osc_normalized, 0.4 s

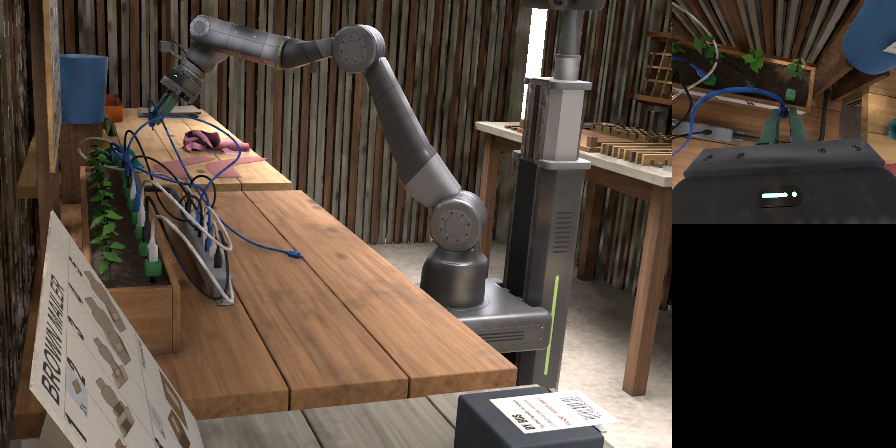R 678 -379 1028, 60 3 -80, 24 -96 14, 13. Base. Camera 844 1543 1275, -30 -92 -25, -95 30 5

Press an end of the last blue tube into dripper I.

[0.345, -0.087, -0.283, 0.255, -0.144, 0.049, 0.99, 0.000, 0.000, 0.000]
